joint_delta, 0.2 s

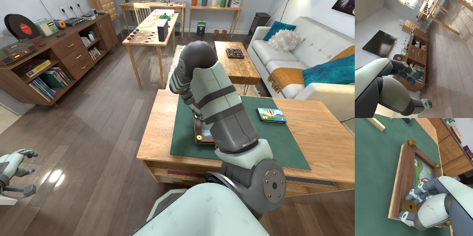R joints 125 5 -8 93 35 -58 117, 413 -380 58, 0 -1 -100, -89 -46 0, 19, tips 13 23 104, 20 54 105, 5 55 105, -8 36 47. L joints 161 61 2 124 10 25 -71, 524 329 156, 41 10 -91, -89 27 -37, 39, tips 12 -13 105, 20 -65 105, 5 -65 105, -8 -34 55. Torso joints 675. Base. Head -34 52. Camera 116 -41 601, 51 -34 -79, -56 -83 0

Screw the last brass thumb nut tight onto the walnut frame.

R477566528424539400610485t501507498i500497499m500496498r500499501 L500500499500500500500501t500500500i500500500m500500500r500500500 B500500500
